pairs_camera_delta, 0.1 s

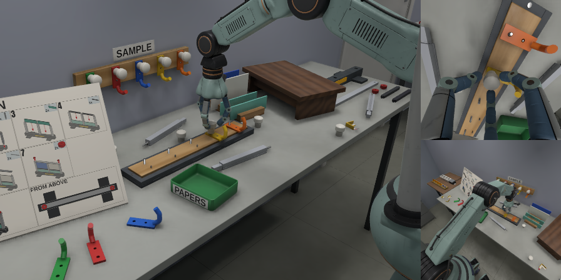R 2 -58 1372, -3 88 47, 62 38 -69, 37, tips 0 -27 147, 23 13 147, -23 13 147. Base. Camera 662, 4 -88 -47

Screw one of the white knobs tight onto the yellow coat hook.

position x=+0 y=+0 z=+0 grip=-3 thumb thumb_x=+0 thumb_y=+3 thumb_z=+0 index index_x=-2 index_y=-2 index_z=+0 middle middle_x=+2 middle_y=-2 middle_z=+0
